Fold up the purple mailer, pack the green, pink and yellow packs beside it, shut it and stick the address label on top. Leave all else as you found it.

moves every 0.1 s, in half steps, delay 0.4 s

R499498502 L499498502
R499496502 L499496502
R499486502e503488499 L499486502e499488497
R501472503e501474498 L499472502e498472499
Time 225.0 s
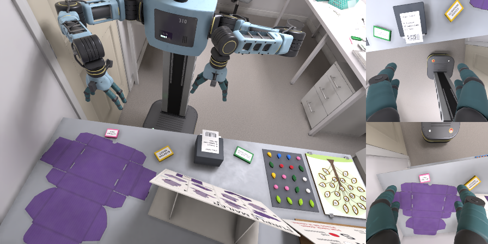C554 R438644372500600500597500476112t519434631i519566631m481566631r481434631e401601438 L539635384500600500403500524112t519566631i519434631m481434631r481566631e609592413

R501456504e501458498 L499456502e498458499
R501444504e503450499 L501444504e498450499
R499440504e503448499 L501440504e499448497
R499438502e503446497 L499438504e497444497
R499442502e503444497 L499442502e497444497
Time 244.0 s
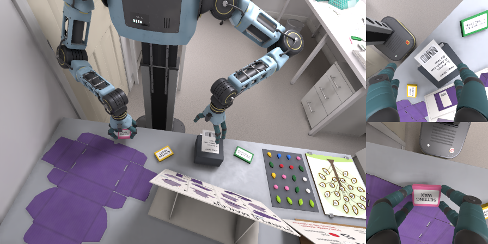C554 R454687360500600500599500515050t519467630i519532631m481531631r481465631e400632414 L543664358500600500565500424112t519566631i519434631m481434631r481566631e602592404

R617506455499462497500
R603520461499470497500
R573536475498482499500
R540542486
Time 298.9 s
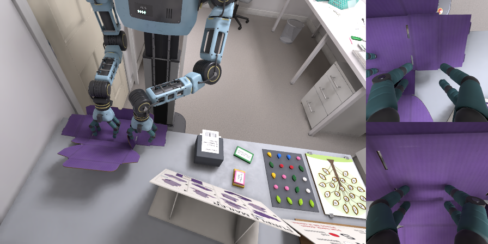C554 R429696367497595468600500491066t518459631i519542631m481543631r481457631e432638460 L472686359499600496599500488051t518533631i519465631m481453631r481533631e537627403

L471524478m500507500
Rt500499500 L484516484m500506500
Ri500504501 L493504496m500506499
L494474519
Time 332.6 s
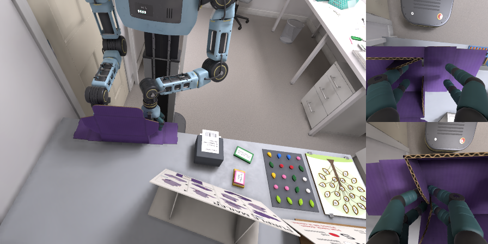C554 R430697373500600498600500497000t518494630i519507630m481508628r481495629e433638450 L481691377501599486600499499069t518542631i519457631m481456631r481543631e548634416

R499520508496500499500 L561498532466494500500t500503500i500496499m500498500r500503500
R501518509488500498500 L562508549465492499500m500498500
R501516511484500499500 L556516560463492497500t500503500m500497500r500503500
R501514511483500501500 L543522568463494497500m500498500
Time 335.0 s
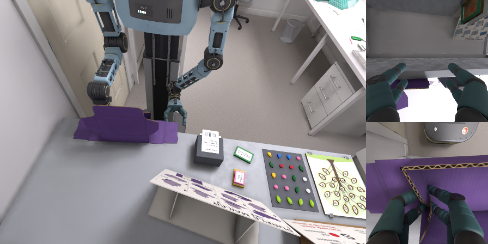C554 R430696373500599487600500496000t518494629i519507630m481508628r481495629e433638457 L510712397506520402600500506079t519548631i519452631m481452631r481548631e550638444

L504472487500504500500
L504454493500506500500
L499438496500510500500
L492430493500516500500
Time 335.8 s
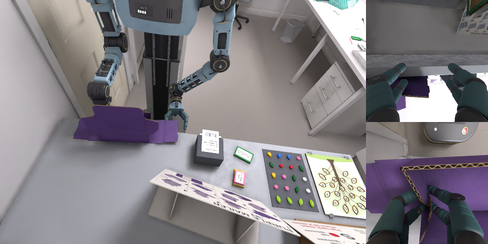C554 R430696373500599487600500496000t518494629i519507630m481508628r481495629e433638457 L511704387503518402600500503079t519548631i519452631m481452631r481548631e557637439

L451472495531520514500
L456484501538516512500
L463490503543512510500
L472496504544510506500
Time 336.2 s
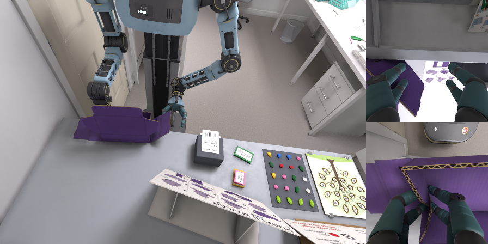C554 R430696373500599486600500496000t518494629i519507630m481508628r481495629e433638457 L505694385488522403599504489079t519548631i519452631m481452631r481548631e568633436

L478498503545508504500m500499499
L480496504546508502500e523480474
L484490503548506501500m500498499
L489478501547504498500
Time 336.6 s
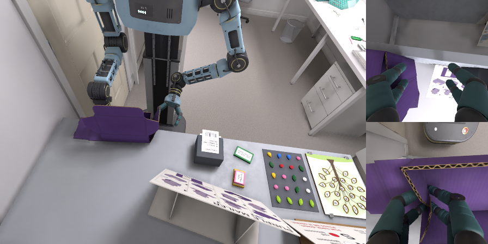C554 R430697373500599486600500496000t518494629i519507630m481508628r481495629e433638457 L498692385478542412597514482079t519548631i519452631m481453631r481548631e575629433

L492470499547502496500m500497500
L494464498548500494500
L496462499548500494500m500496500
L497462497549500492500
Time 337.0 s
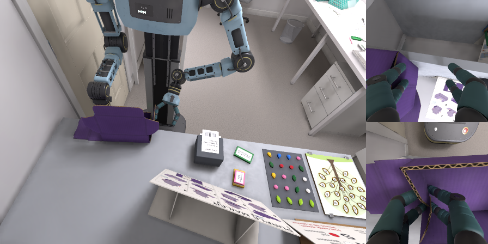C554 R430697373500599486600500496000t518494629i519507630m481508628r481495629e433638457 L495691386474564428597520483079t519548631i519452631m481454631r481548631e579626429

L497462495547500492500
L496460486547498490500m500496500
L495460477547498485500
L493460470545496483500
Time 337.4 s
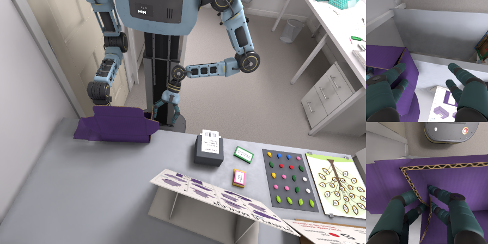C554 R430696373500599486600500496000t518494629i519507630m481508628r481495629e433638457 L495686386476582448597522489079t519548631i519452631m481453631r481548631e582623423

L494460465543496482500
L494458460540498481500
L495460456533500481500
L496466461524500483500
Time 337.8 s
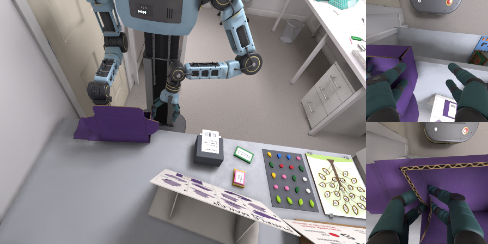C554 R430696373500599486600500496000t518494629i519507630m481508628r481495629e433638457 L495679384481594472598518495079t519548631i519452631m481452631r481548631e580621415

L498474468518500485500
L498484480m500498499
hold
Lm500499499
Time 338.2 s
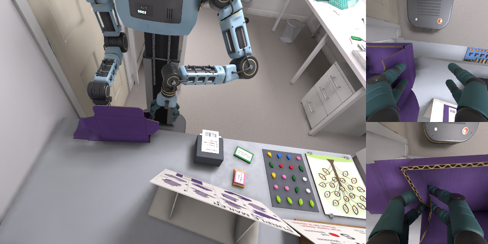C554 R430696373500599486600500496000t518494629i519507630m481508628r481495629e433638457 L494673378491599494600509499079t519548631i519452631m481451631r481548631e573620406

hold
hold
hold
Lm500500501
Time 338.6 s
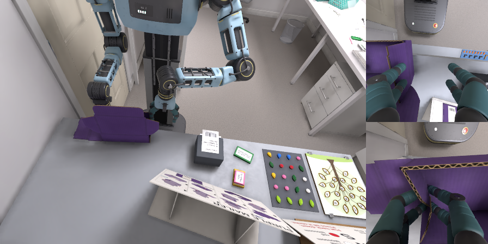C554 R430696373500599486600500496000t518494629i519507630m481508628r481495629e433638457 L494670375496600500600504499079t519548631i519452631m481451631r481548631e568619401

L497498503
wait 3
L477502501501500503500t500498500i500502500m500503500r500498500
L453504502501500504500t500495500i500507500m500506500r500493500
L439512501501500509500t500487500i500520500m500518500r500480500
L436518503500500513500t500484499i500525498m500522498r500475498
L442528503499500516500t500478497i500531494m500529494r500468494
L449536503498500518500t500502500i500494500m500493500r500505500
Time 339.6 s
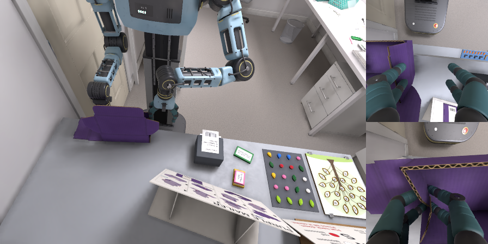C554 R430696373500599486600500496000t518494629i519507630m481508628r481495629e433638457 L493670375496600500600504499078t519547631i519453631m481453632r481547631e567619401

L455542503498500518500i500484501m500482501r500514501
L462544501499500516500t500506502i500484503m500480503r500514503
L470546503500500515500t500503500i500485501m500481501r500509501
L476546503t500499500i500492500r500502500
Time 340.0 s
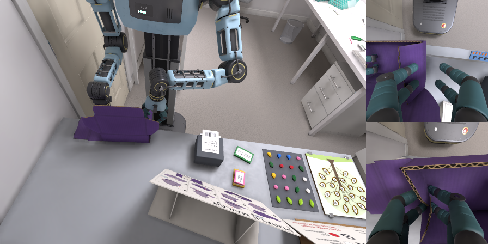C554 R430696373500599486600500496000t518494629i519507630m481508628r481495629e433638457 L482673375488599500599512499031t519527630i519480629m481480628r481520629e561622400

L485544501500500506500r500501500
L491542501499500502500t500498500i500501500m500502500r500498500
L497538501499500497500i500505500m500506500
L500532500499500491500t500496500m500512500r500495500
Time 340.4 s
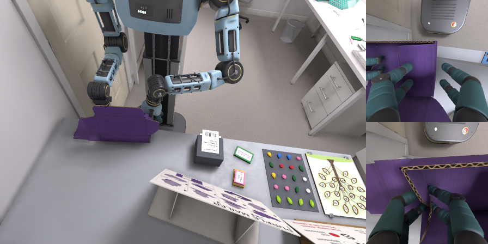C554 R430696373500599486600500496000t518494629i519507630m481508628r481495629e433638457 L476681375479598500598521499055t519536631i519464631m481461631r481535631e558624403

L502528501500500487500i500505500m500511500r500496500
L504524501499500485500i500504500m500503500r500495499
L506522500499500483500t500496499i500508499m500505499r500493498
L506518500499500483500t500493499i500510499m500507499r500490498
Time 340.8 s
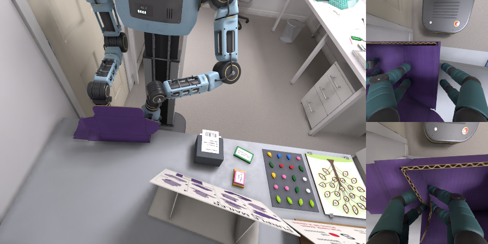C554 R430696373500599486600500496000t518494629i519507630m481508628r481495629e433638457 L475688375478598500598522499055t519534631i519463631m481460631r481534631e557626404

L506514500499500483500m500507499
L506510500499500485500t500494499i500509499m500507499r500493499
L506504500500500487500t500495500i500508500m500506500r500494500
L506500502500500487500t500495500i500508500m500506500r500495500
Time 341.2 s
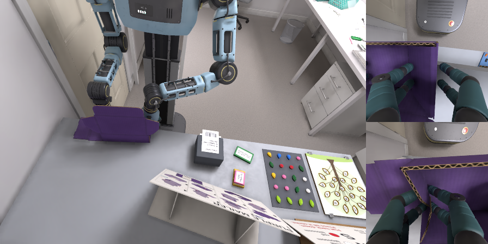C554 R430696373500599486600500496000t518494629i519507630m481508628r481495629e433638457 L476692375487599500599513499047t519530631i519467630m481466631r481528630e553626403

L506498502499500489500t500496500i500508500m500505500r500496500
L506498500499500491500t500496499i500509498m500506499r500495499
L506498500t500496499i500509498m500506499r500495499
L506498500t500496500i500509498
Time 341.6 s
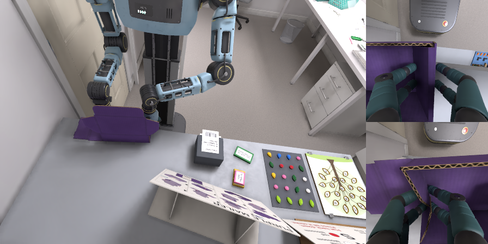C554 R430696373500599486600500496000t518494629i519507630m481508628r481495629e433638457 L477694375495600500600505499033t519523630i519473630m481473630r481520629e550626402

Lt500496500i500509498m500505499r500496499
Lt500496500i500510498m500507499r500495499
Lt500495499i500513497m500509498r500493498
Lt500495499i500514497m500510498r500492498
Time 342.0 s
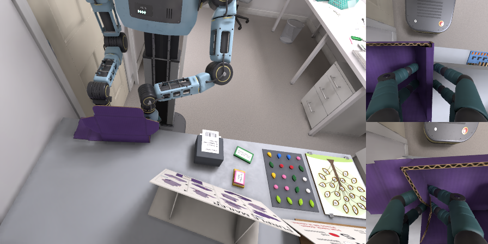C554 R430696373500599486600500496000t518494629i519507630m481508628r481495629e433638457 L478693375500600499600500499025t519518629i519477630m481477630r481516629e548626402

L504498501i500515496m500511497r500490497
Lt500495498i500516495m500512496r500489496
L502500501i500517494m500513496r500488496
Lt500494497i500519493m500515495r500487495
Lt500494497i500520492m500516494r500486494
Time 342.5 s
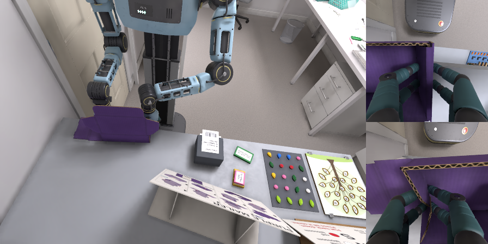C554 R430696373500599486600499496000t518494629i519507630m481508628r481495629e433638457 L478693375500600499600500499019t519514629i519479631m481479630r481514629e549626402

Re475504507 Lt500493497i500521492m500517494r500485493
Re448506506 Lt500492497i500522491m500518493r500484492
Re425504504 Lt500491497i500523491m500519493r500483492
Re424500501 Lt500491496i500524490m500519492r500482491
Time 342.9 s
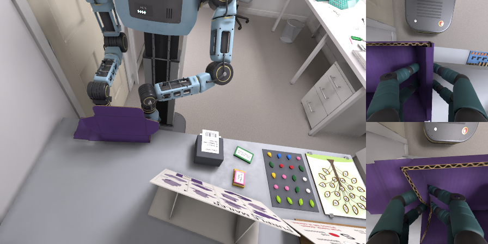C554 R430696373500599486600499496000t518494629i519507630m481508628r481495629e433638457 L478693375500600499600500499018t519513629i519479631m481480630r481513629e549626402

Re439498501 Lt500490496m500519492r500481491
R503514505 L503498499500502500500r500480490
R515514505498506499500 L513498492500508500500t500488495i500517492m500514494r500479489
R534514505498512499500 L529498480500514500500i500518491r500478488
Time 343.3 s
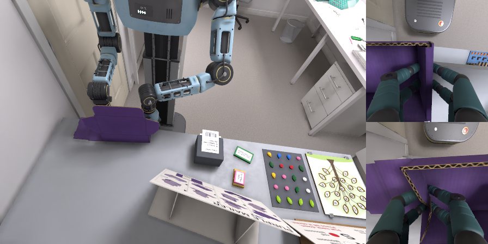C554 R430696373500599486600500496000t518494629i519507630m481508628r481495629e426638457 L478693375500600499600500500014t519512629i519482630m481483629r481512629e549626402

R560514504498522499500 L554498463500522500500t500488495i500520490m500516493r500477488
R581514503498528499500 L572498452502530501500i500522489m500518492r500477487
R596514503498534499500 L581498442502534501500t500487494i500523488m500519491r500476486e555468478
R600514502498536499500 L584498441500536500500t500487493i500524486m500521489r500475484
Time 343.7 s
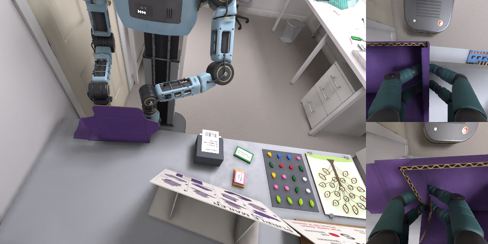C554 R431696373499599486600500495000t518494630i519507630m481508628r481495629e419638456 L480693374500600499600500497004t519508627i519488628m481489627r481509628e549626402

R600514502498536499500 L580498439500536500500t500486493i500525486r500474484
R601514501498534499500e551494485 L575498442500536500500
R596514501498532499500e530496478 L570498445500534500500
R588514501498530499500e511498472 L561498452500530500500
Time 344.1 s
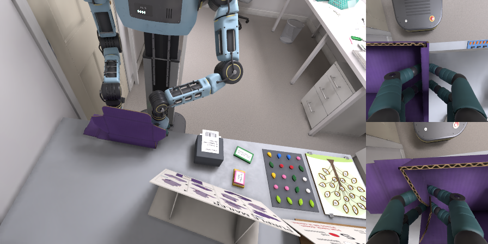C554 R443697374497599487598500478000t518494629i519507629m481508628r481495629e427638455 L491693366500600500598500481003t519508628i519488629m481489628r481508628e557622399

R571514502498524499500e501498471 L548498461500524500500
R554514502498518499500e497500476 L534498473500518500500t500490495i500518491m500515493r500481489
R535514503e496500486 L519498485500512500500t500497499i500505498m500504499r500494498
R518514504498506499500 Lt500501500i500499500m500499500r500501500
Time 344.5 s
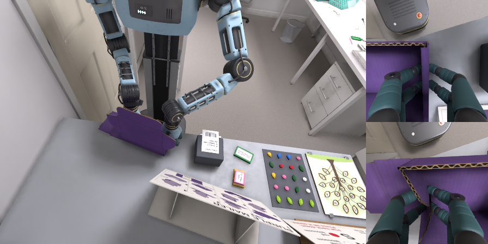C554 R459697373494599488591500459000t518494629i519506629m481508628r481495629e437637452 L505693356500600500592500461003t519508628i519488629m481489628r481508628e565617397

L500498500t500503500i500497500m500497500r500503500
Lt500506500i500495500m500494500r500506500
Lt500513501i500488501m500487501r500513501
Lt500515502i500490501m500490502r500515501
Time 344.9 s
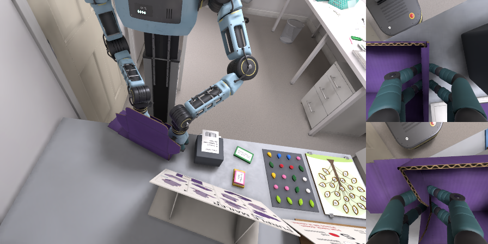C554 R467697373493599488587500450000t518494629i519506629m481508628r481495629e437637448 L511693351500600500588500452005t519509628i519488629m481488628r481509629e568615396

Lt500510502i500493502m500493502r500510502
Li500497501
hold
hold
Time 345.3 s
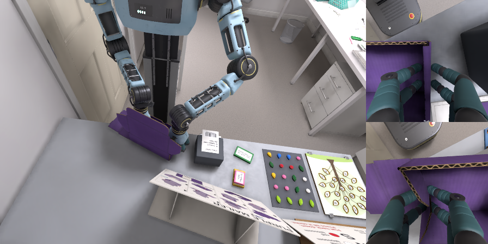C554 R467697373493599488586500449000t518494629i519506629m481508628r481495629e437637447 L510693351500600500587500451021t519518629i519480630m481480629r481518629e568614396

Li500499500m500499500
L502492501
L502464501
L500434500
L500418500
L500424500
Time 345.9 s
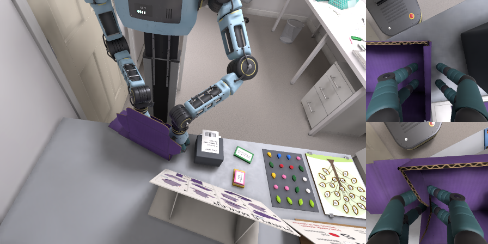C554 R467697373493599488586500449000t518494629i519506629m481508628r481495629e437637447 L510693351500600500587500451033t519525631i519475631m481475631r481525631e568614396

L502448501
hold
hold
hold
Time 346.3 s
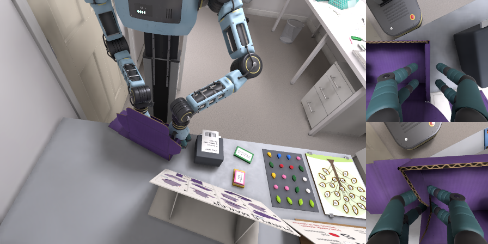C554 R467697373493599488586500449000t518494629i519506629m481508628r481495629e437637447 L510682351500600499587500451034t519525631i519475631m481475631r481525631e571612395

hold
hold
hold
hold
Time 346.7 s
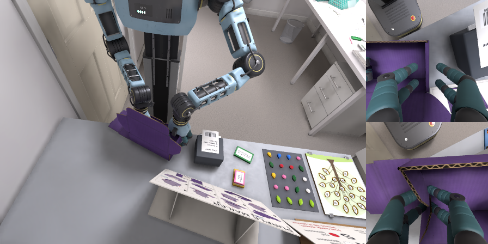C554 R467697373493599488586500449000t518494629i519506629m481508628r481495629e437637447 L511678351500600500587500451034t519525631i519475631m481475631r481525631e573610395

L502500501
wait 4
L500500500 B500501499
R501514503497498501500 L498500499500498500500 B499503498
R498514499 B498504497
R498514499 L498500499500498500500 B498505496
R496514499500498500500 L496500499500498500500 B498507494
R494514498500496500500 L494500498 B498508493
R492514498 L492500498500496500500 B497509493
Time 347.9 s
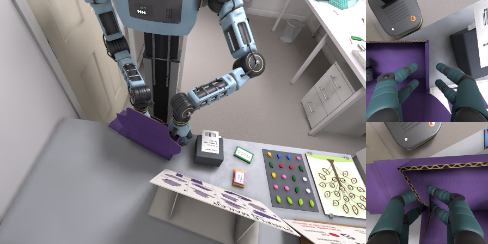C554 R467697373493599488586500449000t518494629i519506629m481508628r481495629e437637448 L511678351500600500587500451034t519525631i519475631m481475631r481525631e573610394

R491514495497496501500 L492500498500496500500 B496510492
R491514495497496501500 L490500499500494500500 B496511491
R489514494497494501500 L492500499 B496512490
R487514494 L490500497500494500500 B496513489
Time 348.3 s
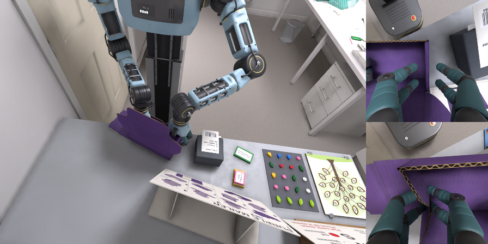C554 R467697373493599488586500449000t518494629i519506629m481508628r481495629e439637448 L511678351500600500587500451034t519525631i519475631m481475631r481525631e574610393

R485514493500494500500 L489500496500494500500 B496513488
R485514493500494500500 L489500496500494500500 B495514488
R484514491497494501500 L486500498500494500500 B495515488
R483514493497494501500 L486498498500494500500 B495516487
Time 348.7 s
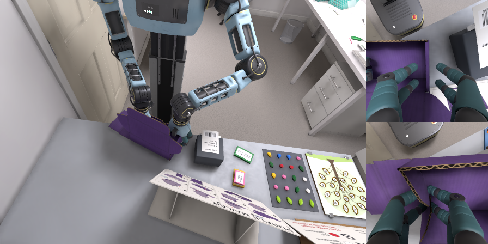C554 R468697373493599488586500449000t518494629i519506629m481508628r481495629e442638450 L511678352500600500587500451034t519525631i519475631m481475631r481525631e575611392

R484514491497494501500 L486500498500494500500 B495516487
R482514490500494500500 L487500496498494499500 B495516487
R482514490500494500500 L484500497497494501500 B495516486
R482514490499494502500 L484500497499494502500 B494516486
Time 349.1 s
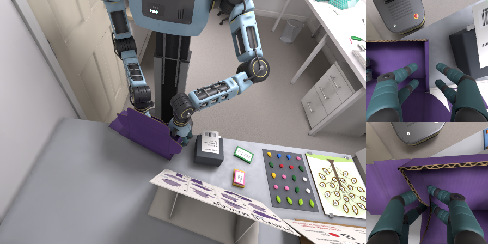C554 R468697373493599488586500449000t518494629i519507629m481508628r481495629e446638452 L511678351500600500587500451034t519525631i519475631m481475631r481525631e576611389

R482514490497492501500 L485500495500492500500 B494516486
R482514492 L486498498500492500500 B495516487
R482514492498494499500 L484498497500494500500 B495516487
R482514490500494500500 L487500496500494500500 B495516487
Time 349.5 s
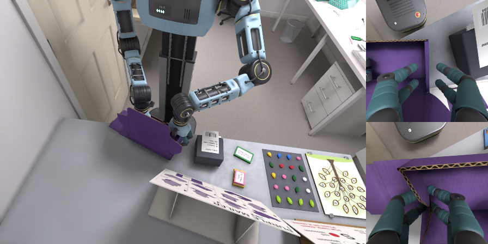C554 R468697373493599488586500449000t518494629i519507629m481508628r481495629e450638453 L511678351500600500587499451034t519525631i519475631m481475631r481525631e578612387

R482514490499492502500 L487500496500494500500 B495515487
R483514493 L486500498500494500500 B495514488
R483514493497494501500 L486500498500494500500 B495514488
R483514493 L488500498500494500500 B496513489
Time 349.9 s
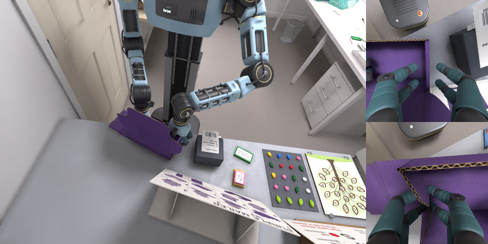C554 R468697373493599488586500449000t518494629i519507629m481508628r481495629e455638454 L511678351500600500587500451034t519525631i519475631m481475631r481525631e579612384

R485514495500494500500 L488500498 B496512490
R485514495 L488500498500496500500 B496511491
R487514496499496502500 L490500499500496500500 B496511491
R489514496497496501500 L492498499498496499500 B497509492
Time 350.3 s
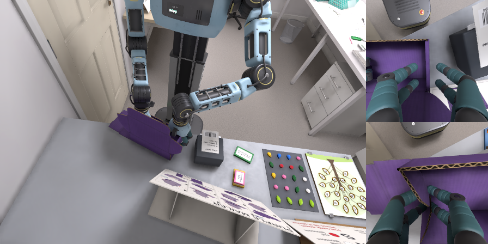C554 R468697373493599488586500449000t518494629i519507629m481508628r481495629e459637455 L511678351500600500587500451034t519525631i519475631m481475631r481525631e580612382

R490514497497496501500 L492498499498496499500 B498508493
R490514499 L492500499500496500500 B498507494
R490514499499498502500 L492500498 B498506495
R492514499499498502500 L496500499 B498504496
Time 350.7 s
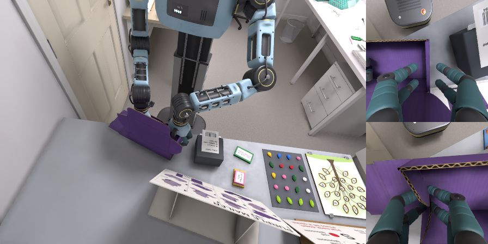C554 R468697373493599488586500449000t518494629i519507629m481508628r481495629e462637455 L511678351500600500587500451034t519525631i519475631m481475631r481525631e580613380

L496500499 B499503498
R495514503 B500502499
hold
hold
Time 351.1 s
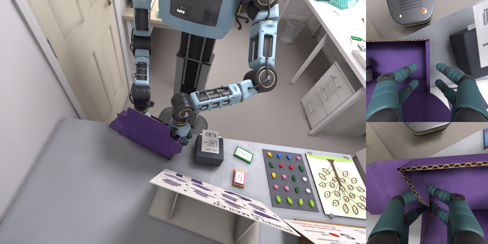C554 R468697373493599488586500449000t518494629i519507629m481508628r481495629e464637456 L510678351500600500587500451034t519525631i519475631m481475631r481525631e581613379

hold
R500500500500500500500
R500498500e500508500 L500498500e501504498
Re499518502 Le503512497
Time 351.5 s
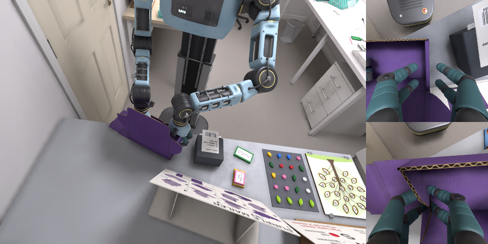C554 R468697373493599488586500449000t518494629i519507629m481508628r481495629e464637456 L511678351500600500587500451034t519525631i519475631m481475631r481525631e581613379

R499500502e499528502 Le504520493
Re499536502 Le504526493
Re498542499 Le503530490
Re499544497 Le503532490
Re499540497 L499500502e501530492
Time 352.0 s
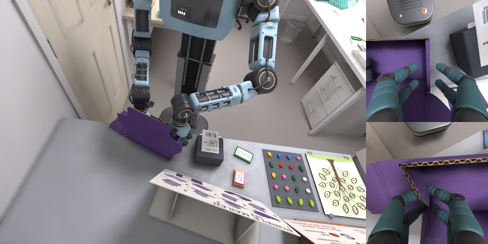C554 R468696373493599489586500449000t518494629i519507630m481508629r481495629e464638455 L510678351500600500587500451034t519525631i519475631m481475631r481525631e581613379

R499504502e499532497 L499502502e500524494
Re499522497 Le499516496
hold
hold
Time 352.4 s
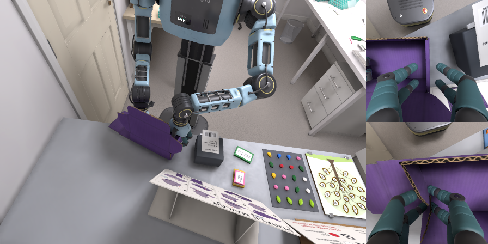C554 R467696373493599488586500449000t518494629i519507630m481508629r481495629e464644456 L510678351500600500587500451034t519525631i519475631m481475631r481525631e582618377

hold
hold
hold
hold
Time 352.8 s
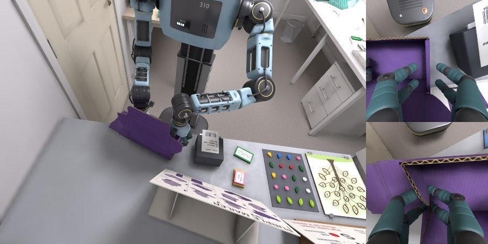C554 R467696373493599488586500449000t518494629i519507630m481508629r481495629e464649455 L510678351500600500587500451034t519525631i519475631m481475631r481525631e583622376

hold
Lt500501500i500499500m500499500r500501500
L502498501501500503500t500504500i500496500m500496500r500504500
L503498499503498505500
